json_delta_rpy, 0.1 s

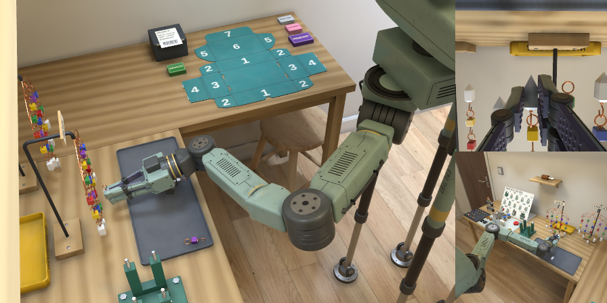R 886 -117 85, 98 0 -21, 0 100 0, 13. Base. Camera 813 715 983, -19 -68 -71, -95 30 -4

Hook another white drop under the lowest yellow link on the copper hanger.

{"arm": {"position": {"x": 0.3, "y": 0.4, "z": 0.2}, "grip": 0.08}}
